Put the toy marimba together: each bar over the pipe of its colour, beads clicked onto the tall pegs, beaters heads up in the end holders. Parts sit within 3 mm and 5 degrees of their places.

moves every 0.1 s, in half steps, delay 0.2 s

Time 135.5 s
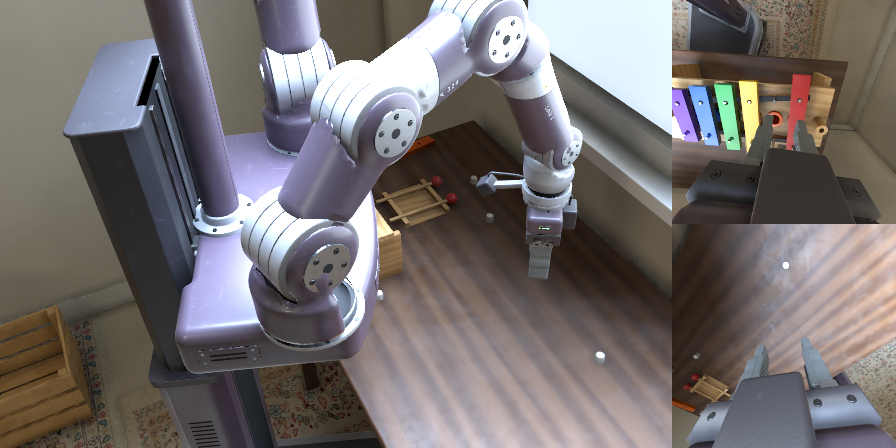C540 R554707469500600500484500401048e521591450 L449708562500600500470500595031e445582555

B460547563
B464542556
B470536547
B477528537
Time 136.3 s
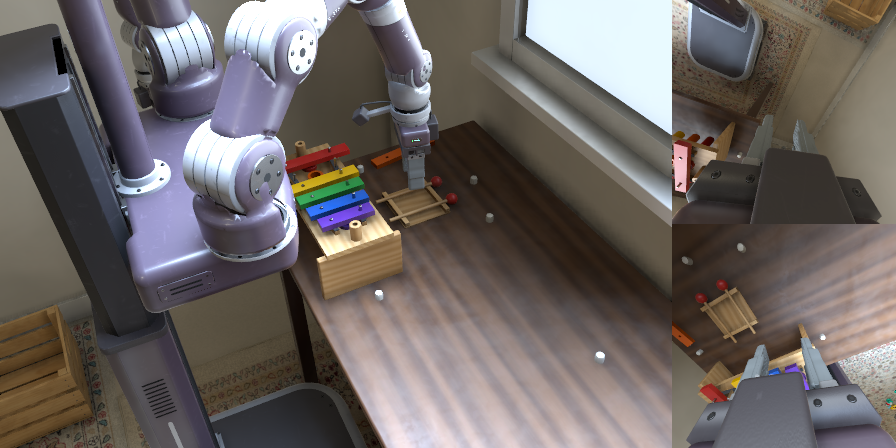C540 R513706523500600500512500401048e491591491 L386708582501600500444500583031e390581573

hold
hold
hold
hold
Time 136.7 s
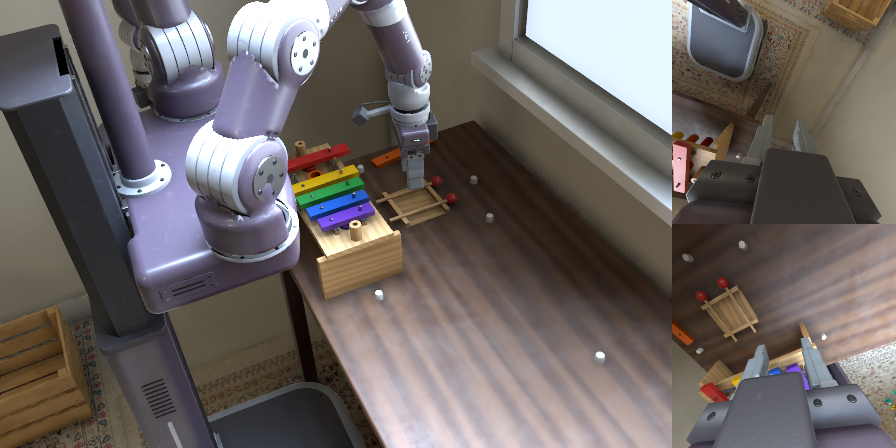C540 R514707522500600500512500401048e491591491 L387707581500600500445500583031e391582573

hold
hold
hold
hold
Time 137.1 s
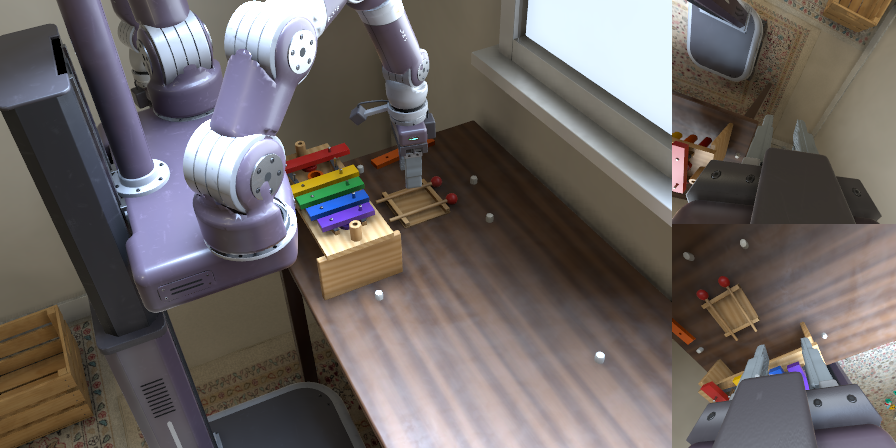C540 R514707522500600500512500401048e491591491 L387708581500600500445500583031e391582573

hold
hold
hold
L500502498
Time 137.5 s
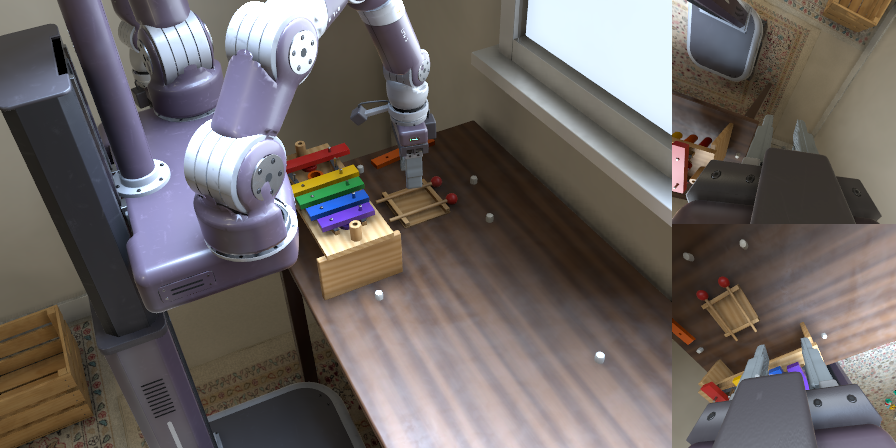C540 R514707522500600500512500401048e491591491 L387708581500600500445500583031e391582573

hold
hold
L500502498502500500500
hold
L500502498
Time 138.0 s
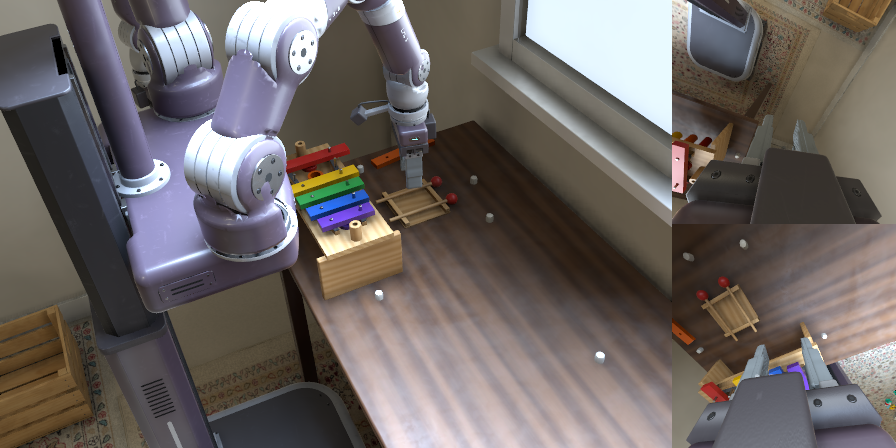C540 R514707522500600500512500401048e491591491 L387708582500600500445500583031e391582573

hold
hold
hold
L500502498
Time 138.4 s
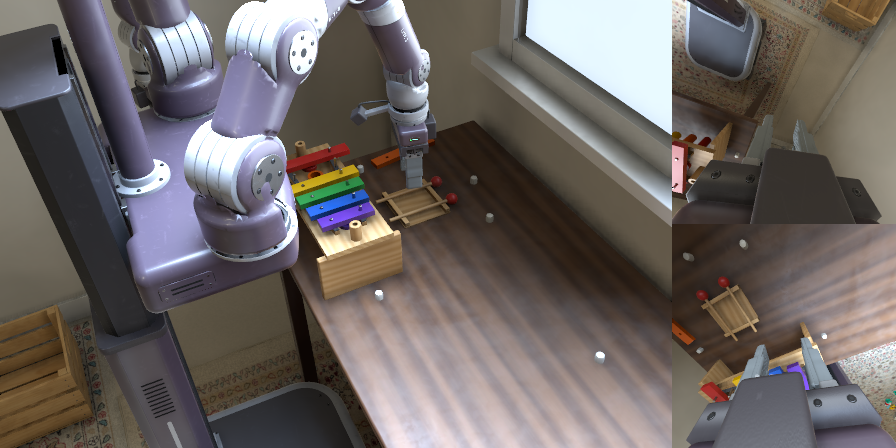C540 R514707522500600500512500401048e491591491 L387708582500600501445500583031e391582573

L502502498
hold
L502502498502500500500
L500502498e508500483
Le514502472
L500504498500500498517e524508457
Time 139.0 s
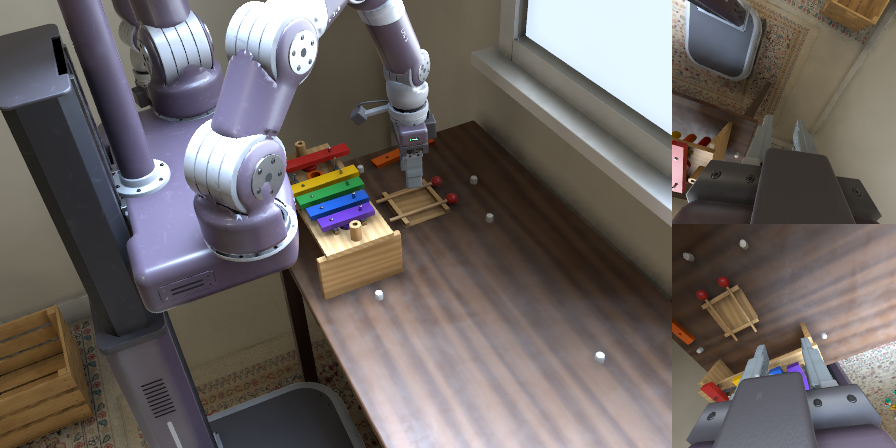C540 R514707522500600500512500401048e491591491 L387707582500600501445499583031e392582572

L502498498500504498500e531504448
L508488499500512498500
L520482501498522498500e512476512
L536484505498530500500e529480512
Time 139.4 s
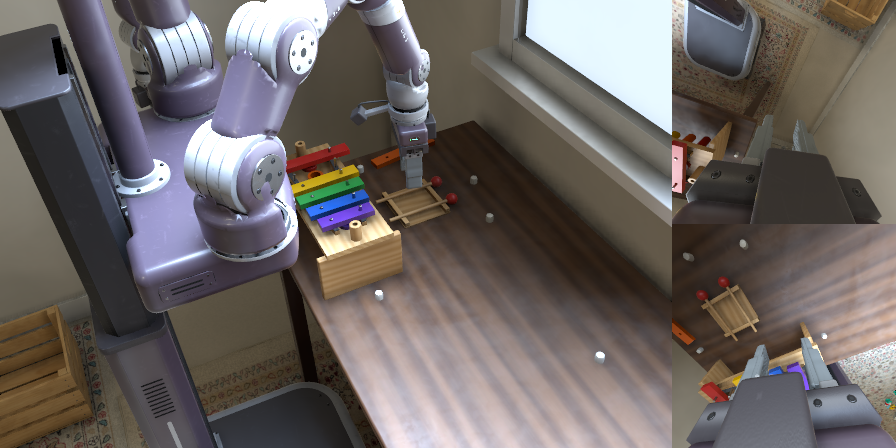C540 R513707522500600500512500401048e491591491 L387707582500600502446498584031e392580572

L547490509500534500500e543486508
L557496508500538500500e547490509
L559502508500538500500e547496511
L559504510500540498500e547498513
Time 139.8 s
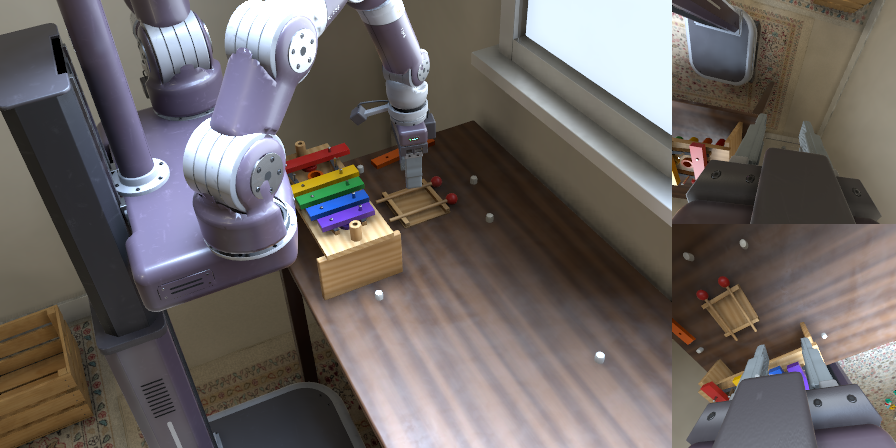C540 R514707522500600500512500401048e491591491 L395703584500600501466499594048e400577574

L557508510500540498500
L557510510500540498500e549504511
L557510510500540500500e549504511
L557512510500540498500
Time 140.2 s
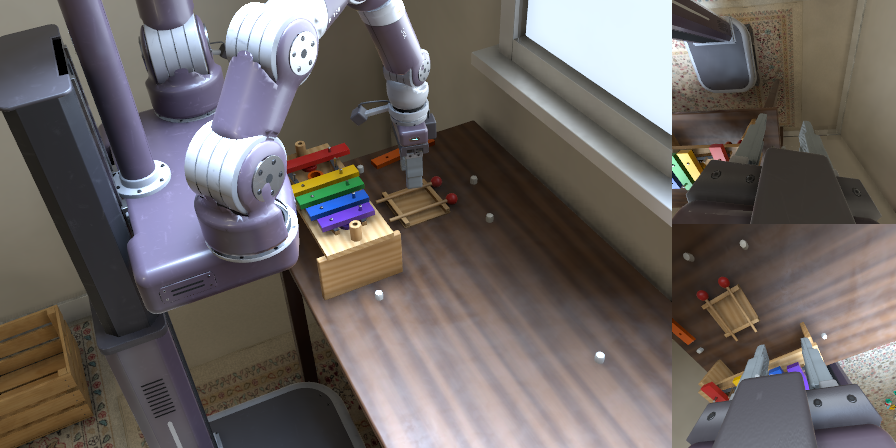C540 R514707522500600500512500401048e491591491 L408704586500600501494500600048e410578576

L557512510500540498500e547506511
L557514510500538498500e549508511
L557514512502538498500e549508511
L557514512500540498500e547510511
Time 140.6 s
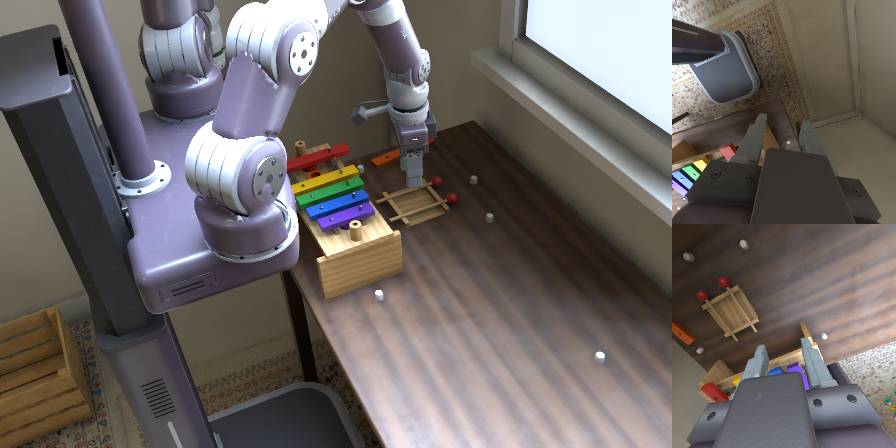C540 R514707522500600500512500401048e491591491 L420706589500600500523500597048e421581579

L557514512500540498500e547510511
L555516510500540498500e547512513
L555516510500540500500
L557514512500540498500
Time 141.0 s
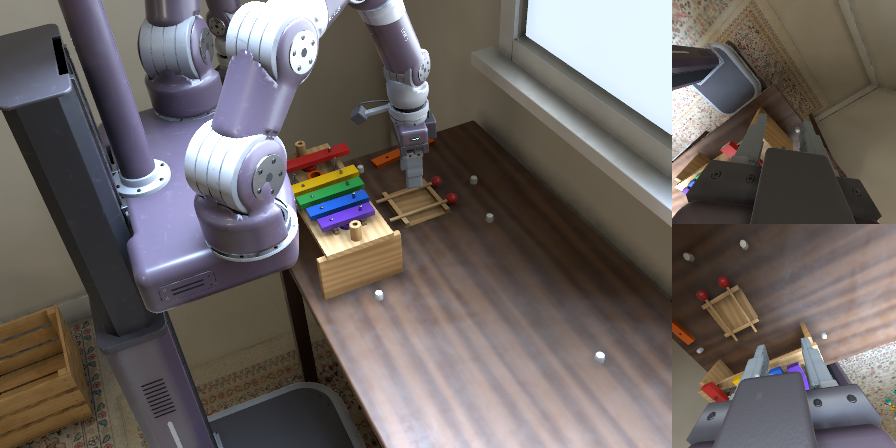C540 R514707522500600500512500401048e491591491 L433709591501600500550500587048e431583582

L555516512500540498500
L555516512502538498500
L555516510502538498500
L557516510500540498500
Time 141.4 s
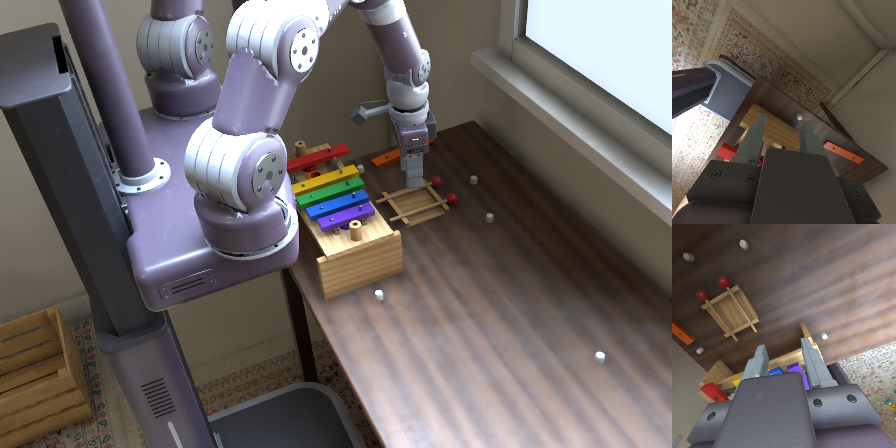C540 R514707522500600500512500401048e491591491 L445712594501600500573500569048e442587585

L555518512500540500500
L555520512500540500500
Re498500498 L557518512500540500500e493542420
L559516514500540500500
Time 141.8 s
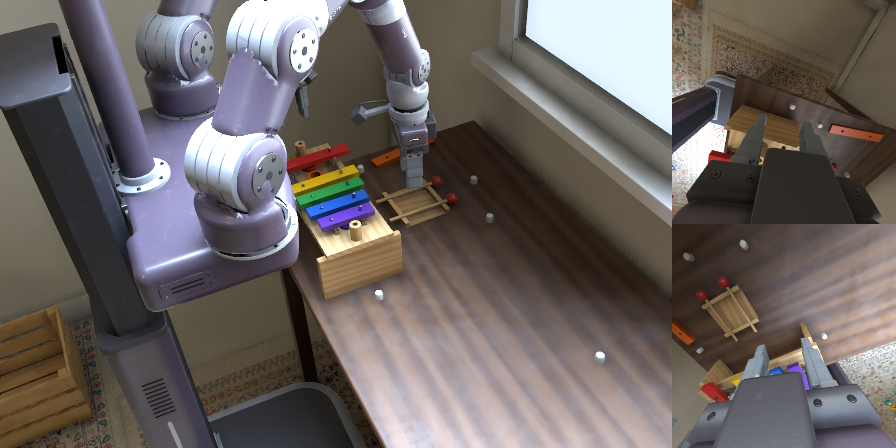C540 R514707522500600500512500401048e492591492 L457716596501600500589499545048e452590587

L557516508497544504500
L563514513499548506500
L560524516502546502500
L557522514500540498500
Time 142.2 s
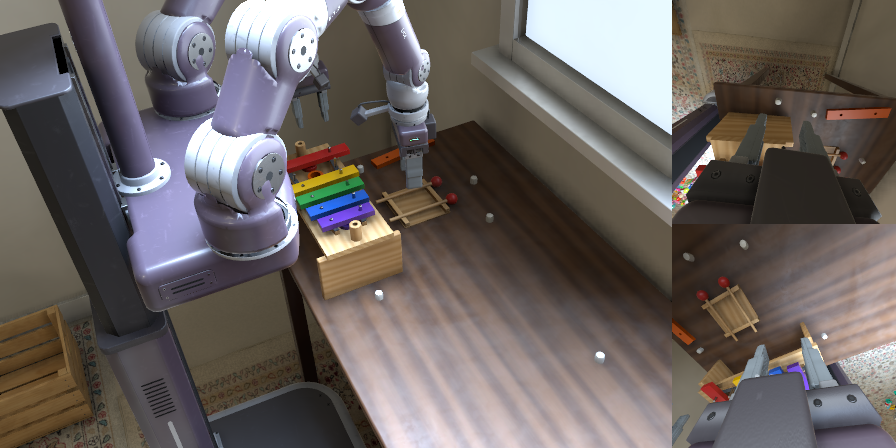C540 R513706522500600500512500401048e491591491 L468719598500600500598500519048e460595585

L555520512500540498500
L555520510500540498500
L555522510500540500500
L555522510500540500500
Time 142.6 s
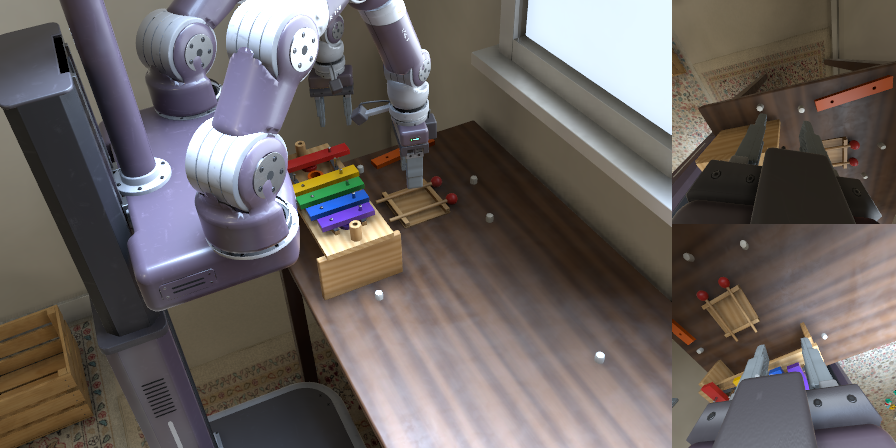C540 R514707522500600500512500401048e491591491 L480724601500600500599500488048e466602584

L553522511500540498500
L553524511500538498500
L553524511502538498500
L553524509502540498500
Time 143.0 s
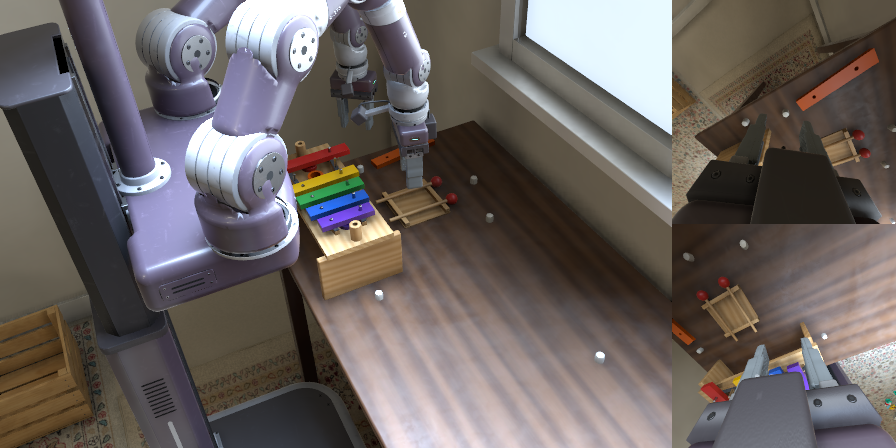C540 R514707522500600500512500401048e491591491 L492728604500600499592500460048e472609582

L553526509500540498500
L553528509500540498500
L551530511500540498500
L551530511502540498500
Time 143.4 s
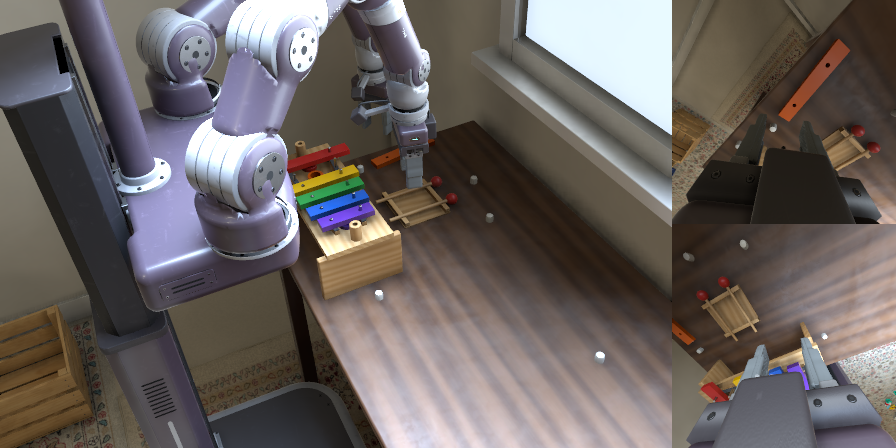C540 R514707522500600500512500401048e491591491 L503733606500600499577500436048e476619581

L543530508502536498500
L534528505500528498500
L520524503500520500500
L510518501502514500500
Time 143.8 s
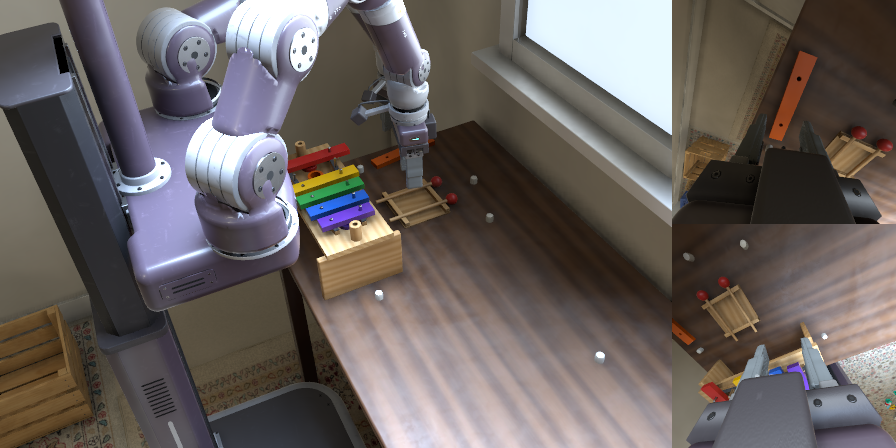C540 R514707522500600500512500401048e491591491 L513739608500600500556500417048e479630579

L504510501502508498500
Le496510497
L500502498
hold
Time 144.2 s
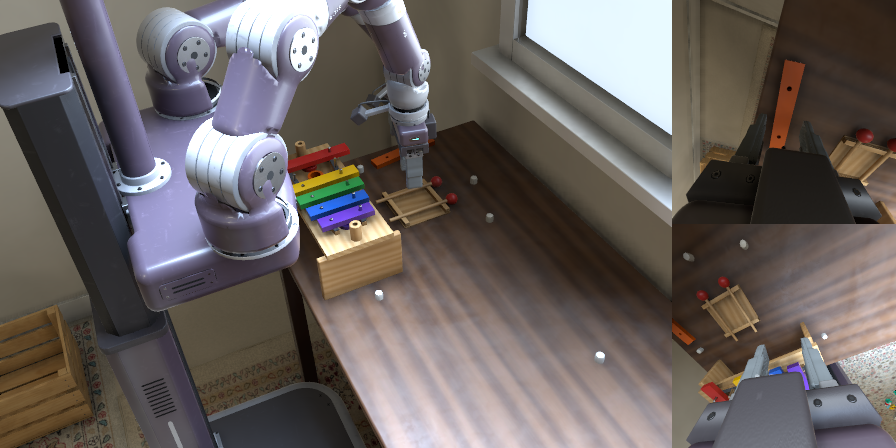C540 R514707522500600500512500401048e491591491 L515743609500600500549500413048e479634579

hold
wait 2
L498498498
L496498499
L496498499
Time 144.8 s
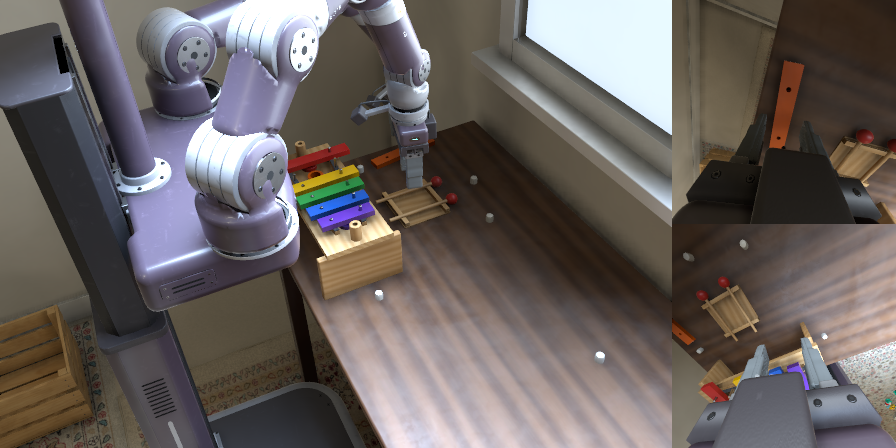C540 R514707522500600500512500401048e491591491 L516743609500600500549500413048e479634578

hold
hold
L498502498
L498512498
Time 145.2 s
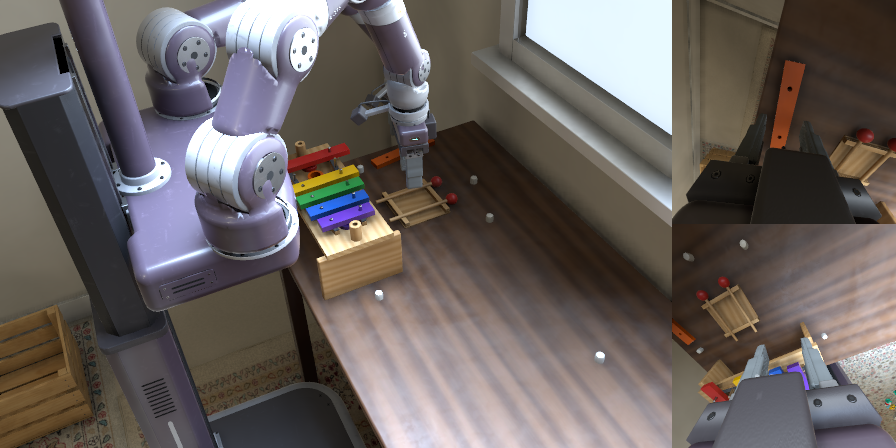C540 R514707522500600500512500401048e491591491 L515742609500600500549500413048e479634579

L496526497
L496536497
L498538498500502500500
L498532498
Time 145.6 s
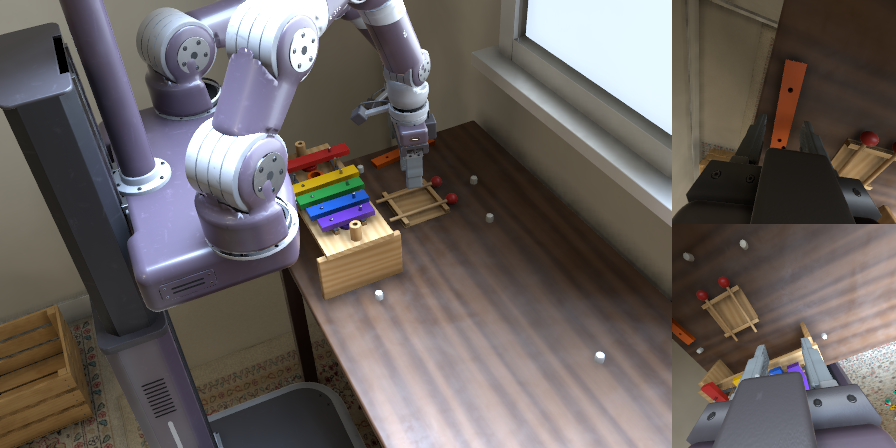C540 R514707522500600500512500401048e491591491 L515747609500600500549500413048e479638579

L498524498
L500514498
L498508498
hold
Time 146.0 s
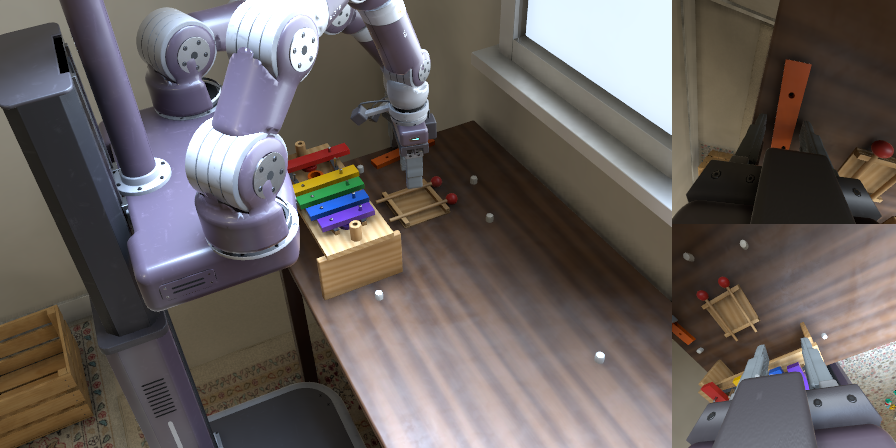C540 R514707522500600500512500401048e491591491 L515752609500600500548500412048e478644578

hold
L500500498
hold
L500500498500500500460
L498500498500500500460
L498500498500500500466
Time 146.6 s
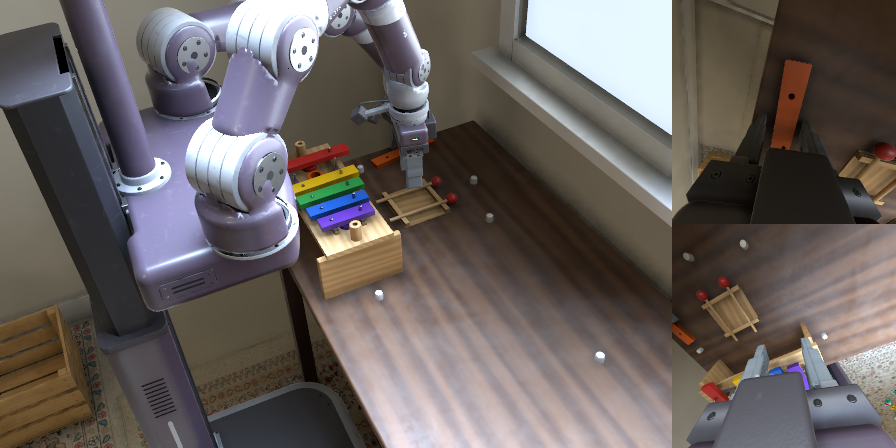C540 R514707522500600500512500401048e491591491 L515753609500600500548500412048e478645578

hold
L498496498
L498480498
L498456498
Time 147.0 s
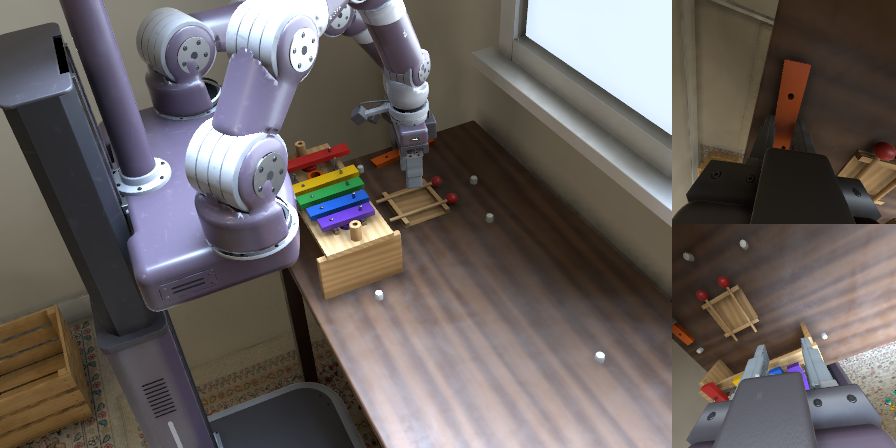C540 R514707522500600500512500401048e491591491 L515753609500600500548500412027e478644578

L493432491500502500500
L486414484
L476402470500504500500
L465402459500504502500
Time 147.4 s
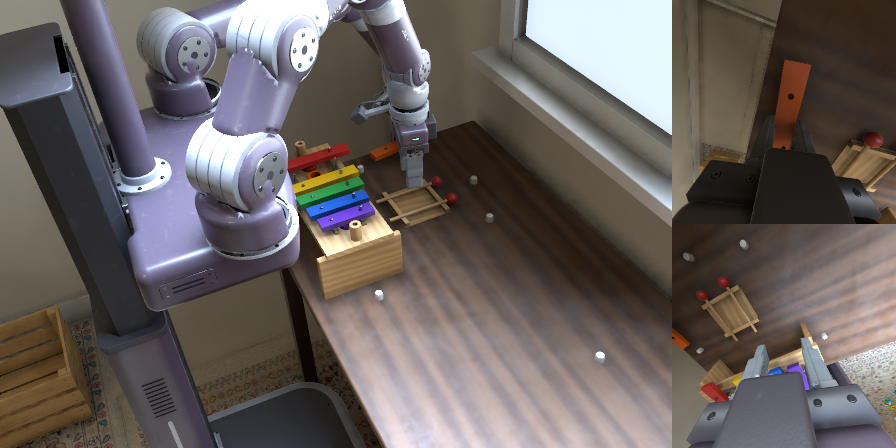C540 R514707522500600500512500401048e491591491 L514742608501600500548500412027e479628579

L455406447500504502500
L446416438498504502500
L439426429498506502500
L436436424498506502500
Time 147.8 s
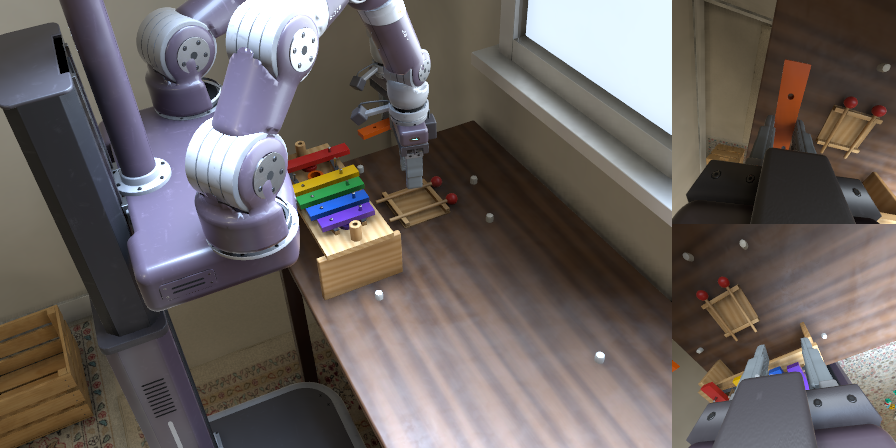C540 R514707522500600500512500401048e491591491 L506722600501600501545500411027e476604575

L432446420
L429452417500504502500
L427460415500506502500
L425468413
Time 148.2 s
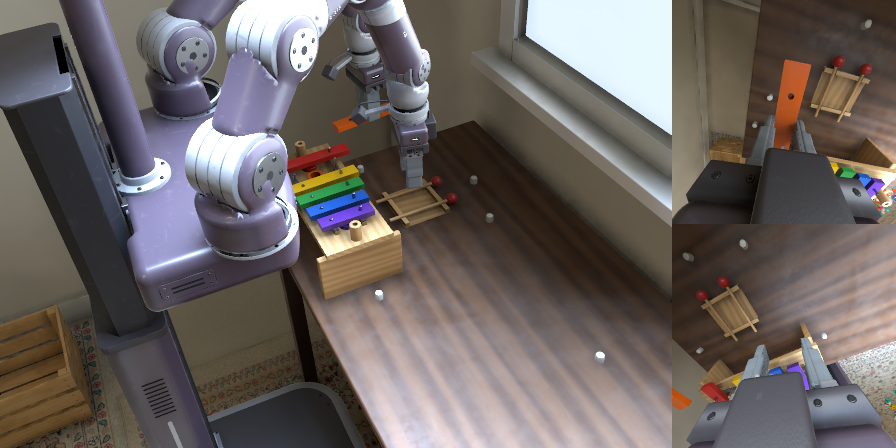C540 R514707522500600500512500401048e491591491 L493709585501600501542500409027e471586567

L423478413498504502500
L425486413498506502500
L432498420
L441510431500504502500
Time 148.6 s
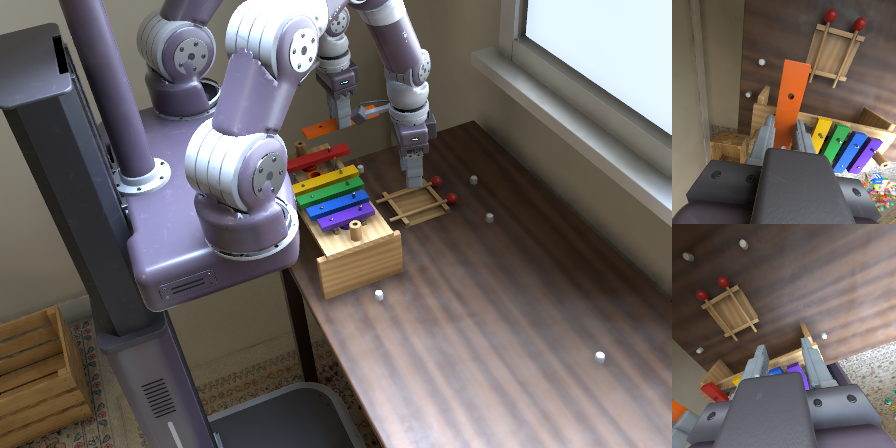C540 R514707522500600500512500401048e491591491 L478703567501600500539500408027e466577559

L458520452
L474528472
L490526486
L497520495
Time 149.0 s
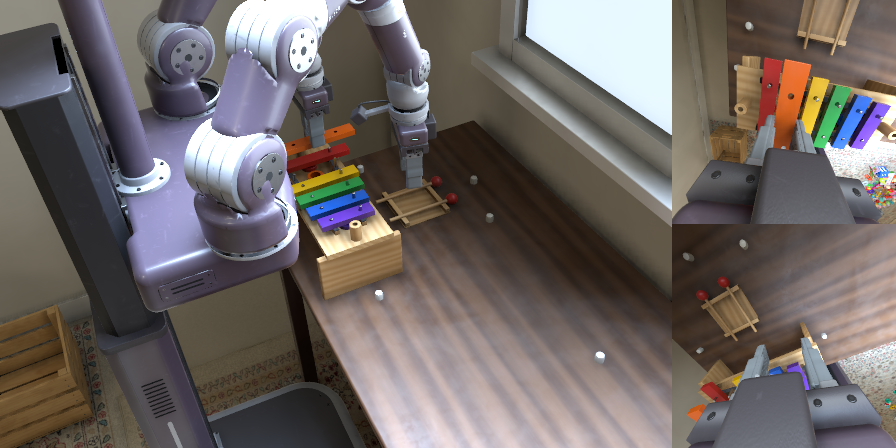C540 R514707522500600500512500401048e491591491 L467705555500600500537500407027e470580557

L498514498
L498510498
hold
L498504498
